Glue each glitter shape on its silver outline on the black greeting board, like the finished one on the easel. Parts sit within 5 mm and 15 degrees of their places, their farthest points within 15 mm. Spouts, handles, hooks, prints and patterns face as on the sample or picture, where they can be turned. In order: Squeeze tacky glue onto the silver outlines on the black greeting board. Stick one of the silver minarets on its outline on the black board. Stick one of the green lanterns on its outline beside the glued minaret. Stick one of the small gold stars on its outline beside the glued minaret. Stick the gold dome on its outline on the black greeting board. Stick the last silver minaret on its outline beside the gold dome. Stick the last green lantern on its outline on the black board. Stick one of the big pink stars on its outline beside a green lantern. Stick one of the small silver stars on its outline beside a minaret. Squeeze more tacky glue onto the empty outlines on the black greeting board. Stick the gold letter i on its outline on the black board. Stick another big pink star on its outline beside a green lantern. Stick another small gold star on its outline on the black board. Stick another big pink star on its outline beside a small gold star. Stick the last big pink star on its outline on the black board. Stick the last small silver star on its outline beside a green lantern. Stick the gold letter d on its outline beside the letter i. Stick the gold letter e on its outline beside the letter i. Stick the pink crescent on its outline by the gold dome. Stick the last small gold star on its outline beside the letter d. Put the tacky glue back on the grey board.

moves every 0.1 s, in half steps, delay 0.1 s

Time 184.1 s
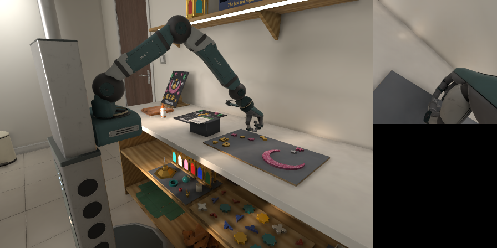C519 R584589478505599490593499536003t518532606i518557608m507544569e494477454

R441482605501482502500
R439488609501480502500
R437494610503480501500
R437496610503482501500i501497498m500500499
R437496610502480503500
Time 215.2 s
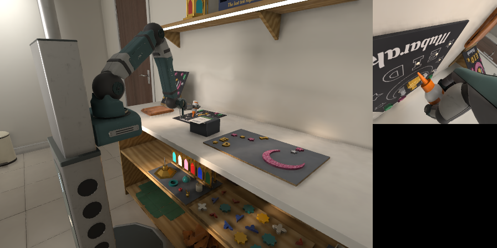C519 R521579561594510533466532588006t516533623i521554624m504555624e465477496

R515516486
R504516495500502500500
R502512499
R502506499
hold
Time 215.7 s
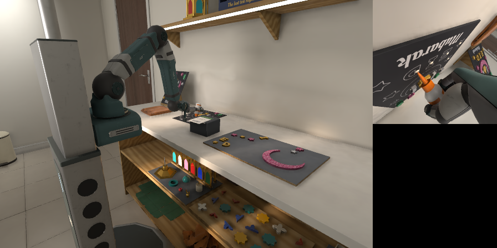C519 R524582558595509530468532589006t516533623i521554624m504555624e468479496

R499494498
R499484498
R500480500
R500482500
R500490500
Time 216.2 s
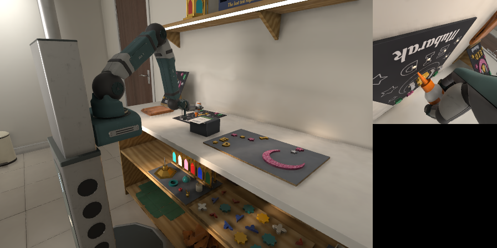C519 R524579557595509530468532589006t516533623i521554624m504555624e467477495

hold
hold
R515498475504508507500
R531496447510516513500
R537500434511518514500
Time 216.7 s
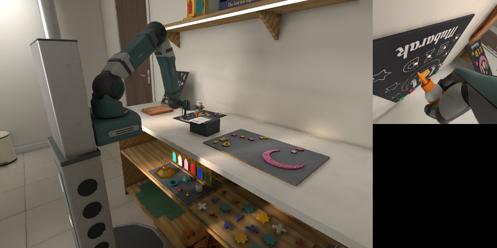C519 R526578554596512527471529591006t516533623i521554624m504555624e467476493

R536508439510518513500
R525514460507512508500
R512516481
R505516492500502500500
R502512496
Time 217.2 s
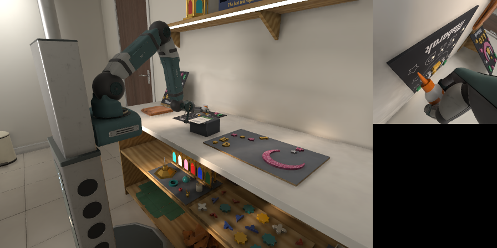C519 R532581542597518517479521595006t516533623i521554624m504555624e472476489

R502506499
R500500500
R500492500
R500486500
R500482500
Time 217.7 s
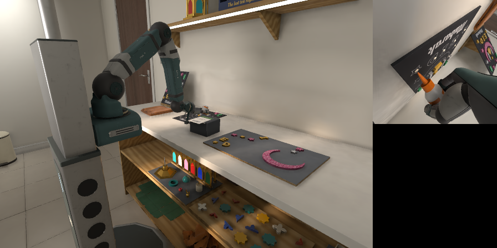C519 R532581542597518517479521596006t516533623i521554624m504555624e473477490

R502482503
R516488523495498496500
R532494546491494489500t501510498i499492498m501497499
R538500556487492487500
R534506554487492487500
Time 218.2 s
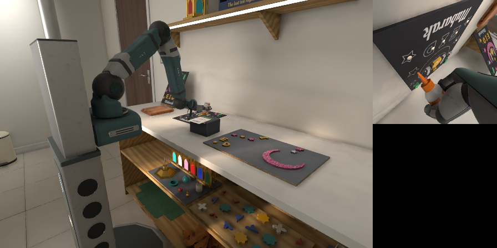C519 R537578549597513519478527594007t515533623i521555625m504555624e472476489

R520512534
R509516515498498497500t502511497i499490496m500499499
R502516503
R498512501
R498506501
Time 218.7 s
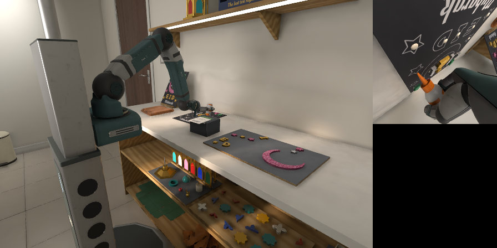C519 R542582555597509521477532592007t515533623i521555624m505555624e474482493

hold
R500492500
R500484500
R499482498
R504482502
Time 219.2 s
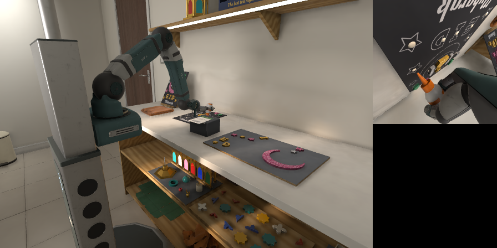C519 R542580555597509521477532592007t515533623i521555624m505555624e474481493

R529488522500502500500
R558494542
R570502551500504500500
R565508550
R540512532
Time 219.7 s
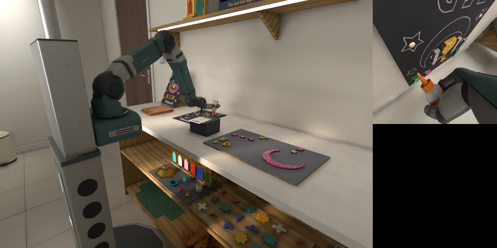C519 R554578564598509519479532592007t515533623i521555624m505555624e476485493

R515516514
R503514505
R500512500
R500506500
hold
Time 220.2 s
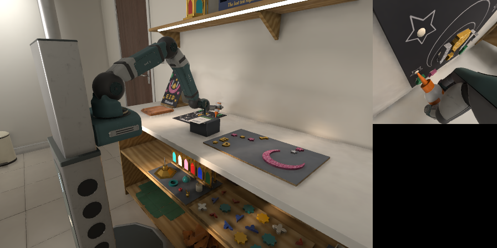C519 R558582567598509519479532592007t515533623i521555624m505555624e479491495

R500492500
R500484500
R499482498
R499482498t503511497i499492497
R500490500
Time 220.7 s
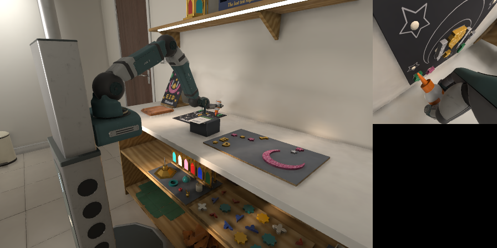C519 R558579567598509519479532592007t515533623i521555624m505555624e478489495

hold
hold
R461496505501496502500
R422494509501490502500
R407496511500488500500
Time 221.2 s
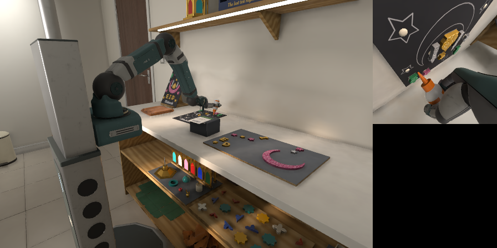C519 R552578568597509522477532592006t516533623i521555624m505555624e477487495

R409500512498486501500
R410504514498486501500
R415506513500486500500
R442512509
R477516504500496500500
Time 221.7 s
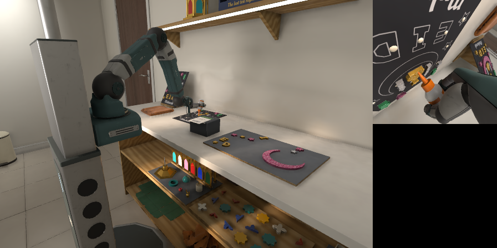C519 R528579572594510533465532588006t516533623i521555624m505555624e467481498

R494516501
R498512501
R500508500
R500502500
R500492500
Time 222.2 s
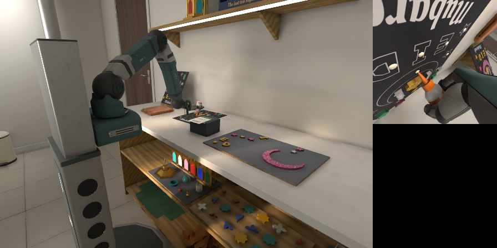C519 R526582572594510534465532588006t516533623i521555624m505555624e467483499

R500484500
R500480500
R505482504t501511497m499500500
R520488530
R538494559
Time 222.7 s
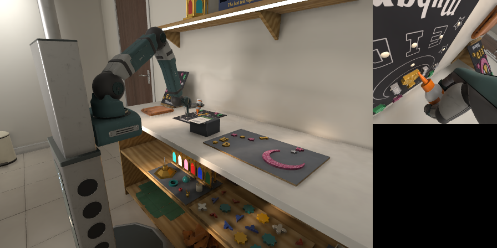C519 R527578573594510534465532588007t516533623i521555624m504555624e466481498

R544500574
R543500577
R542500575
R543500577
R543504577
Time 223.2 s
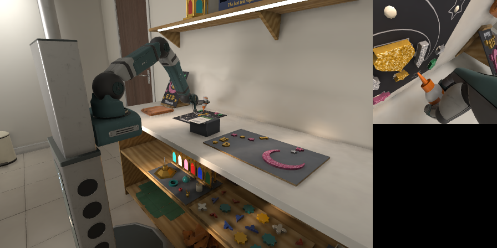C519 R540578593593510534464532588007t515533623i521555624m504555624e469491503

R538508571
R523514547500500500500
R508516521
R499514505
R497512502
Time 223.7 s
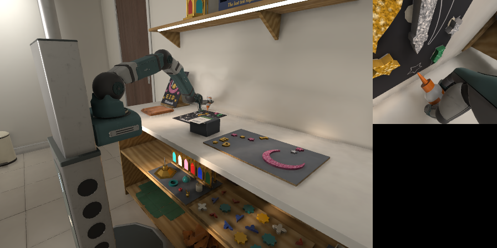C519 R547580606593510535464532588007t515534623i521555624m504555624e472504507

R498508501
R498502501500500500500
R499492498
R499484498
R500480500
